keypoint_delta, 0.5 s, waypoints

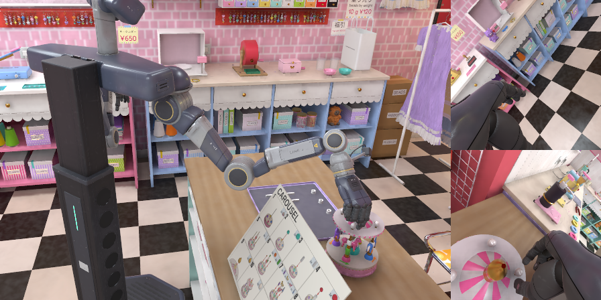R 389 676 925, 0 100 0, 41 0 -91, 14, tips 15 26 124, 15 67 126, 7 43 74, -10 40 66, -21 39 59. L -466 640 1750, 0 100 -1, -16 -1 -99, 96, tips 15 12 123, 21 -106 124, 4 -106 125, -13 -107 122, -28 -104 102. Base. Camera 858, 1 44 90, 100 -3 0

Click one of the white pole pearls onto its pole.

R500496500493501518509501483t500484502i502519501m498507522r500500500l500500500 L500500500500500500500500500 B500500500
